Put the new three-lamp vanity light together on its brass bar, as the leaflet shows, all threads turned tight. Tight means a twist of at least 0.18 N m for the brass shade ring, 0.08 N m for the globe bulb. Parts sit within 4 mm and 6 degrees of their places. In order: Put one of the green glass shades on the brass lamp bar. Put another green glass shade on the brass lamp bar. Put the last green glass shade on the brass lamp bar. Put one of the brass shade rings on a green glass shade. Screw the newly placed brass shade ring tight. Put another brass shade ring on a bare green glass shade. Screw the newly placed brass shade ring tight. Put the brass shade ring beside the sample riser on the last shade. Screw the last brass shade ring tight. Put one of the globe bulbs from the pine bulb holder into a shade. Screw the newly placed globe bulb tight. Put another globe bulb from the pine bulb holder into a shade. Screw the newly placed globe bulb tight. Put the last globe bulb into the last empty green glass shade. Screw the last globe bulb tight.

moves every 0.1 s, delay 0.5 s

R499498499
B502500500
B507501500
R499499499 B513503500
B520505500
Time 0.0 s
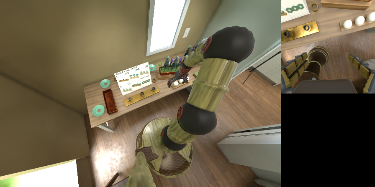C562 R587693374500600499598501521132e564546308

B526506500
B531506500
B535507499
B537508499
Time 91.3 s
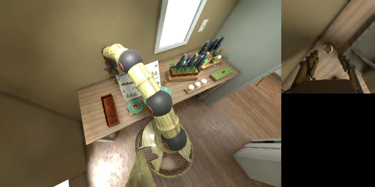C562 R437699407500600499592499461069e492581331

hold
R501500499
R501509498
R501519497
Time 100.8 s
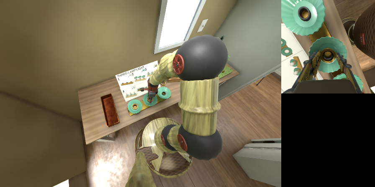C562 R526702342501600499490500401055e537542292

R501499499500513500500
hold
hold
R502499499500500500510
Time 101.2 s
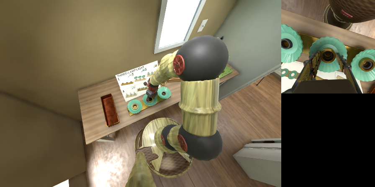C562 R526702342500600500421500439055e538542291

hold
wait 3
R501499499
R500499499500496500500
R500499500500477500500
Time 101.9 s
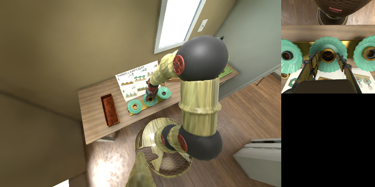C562 R526702342500600500410500456055e538542291

R501498500500456500500
R501498500500446500500
R501498499500444500500
R501499499500443499500
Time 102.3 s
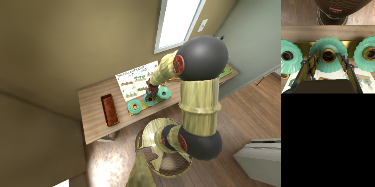C562 R526703341500600500410500456065e537542291

R502499499500443499500
R501499499500443500500
R501498499500443500500
R501498499500444500500
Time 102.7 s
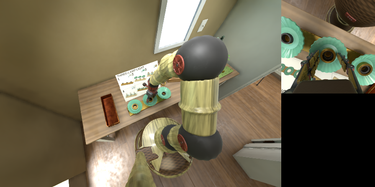C562 R526703342500600500445500417065e538542292

R501498500500444500500
R501499500500443500500
R501499500501443499500
R502499499501444499500
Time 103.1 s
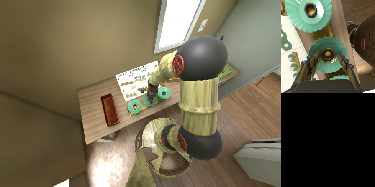C562 R526703341500600500525500403065e538542292

R501498499500444499500
R501498499500443500500
R501498500500443500500
R501499499500444499500
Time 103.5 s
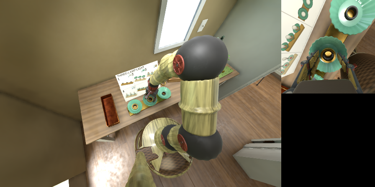C562 R526702342500600500588500453065e538542292

R501499499500444499500
R501499499500443500500
R501498500500443500500
R501498500501443499500
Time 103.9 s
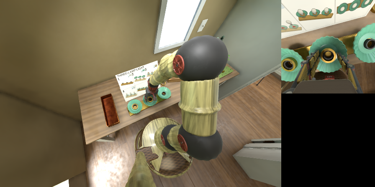C562 R526702342500600500594500534065e538542291

R501498499501443499500
R501499499500444500500
R501499499500444500500
R501499499500444499500
